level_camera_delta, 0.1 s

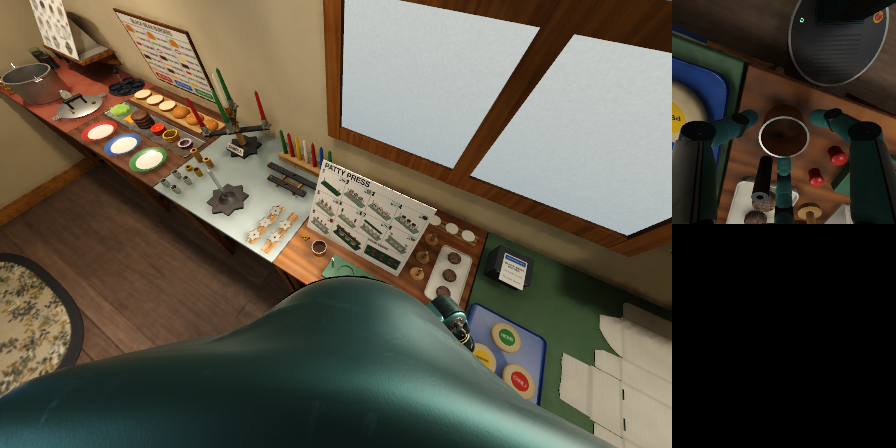R 319 803 44, 0 100 0, -75 0 66, 70, tips 0 -43 152, 37 22 153, -37 22 153. Base. Camera 838, 0 86 51, 100 0 0

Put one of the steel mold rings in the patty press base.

R500502500500500500500t500500501i500500500m500500500 B500500500
